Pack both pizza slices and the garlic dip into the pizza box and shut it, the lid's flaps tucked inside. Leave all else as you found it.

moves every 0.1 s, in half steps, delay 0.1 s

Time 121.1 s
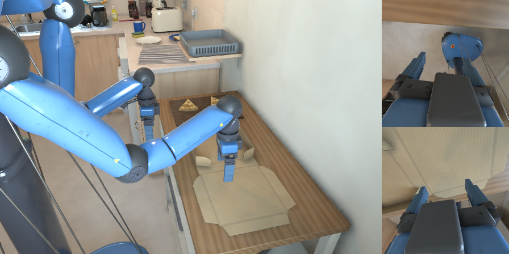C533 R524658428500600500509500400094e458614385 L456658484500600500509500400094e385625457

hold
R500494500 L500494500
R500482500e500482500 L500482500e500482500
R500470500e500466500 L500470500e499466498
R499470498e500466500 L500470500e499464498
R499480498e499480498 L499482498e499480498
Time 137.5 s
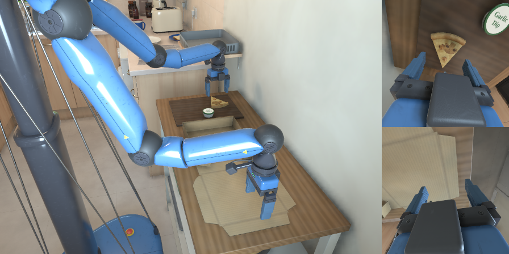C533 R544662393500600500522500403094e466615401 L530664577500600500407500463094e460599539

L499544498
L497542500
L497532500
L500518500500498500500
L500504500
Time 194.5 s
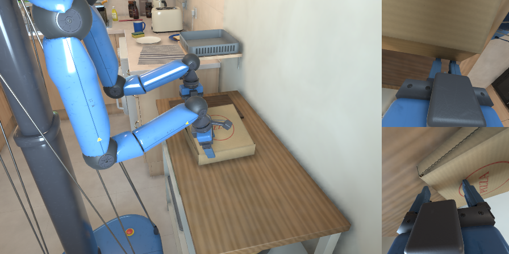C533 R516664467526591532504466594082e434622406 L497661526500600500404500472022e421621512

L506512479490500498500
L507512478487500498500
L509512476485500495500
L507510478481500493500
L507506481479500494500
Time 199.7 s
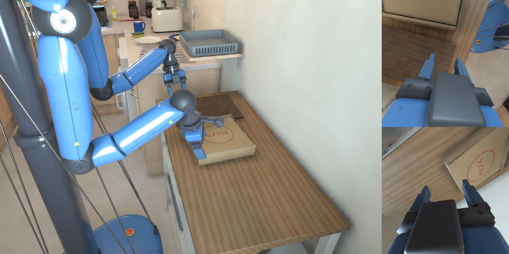C533 R506648446526591532504466594082e421621401 L484649535519596480405513473050e408622510

done
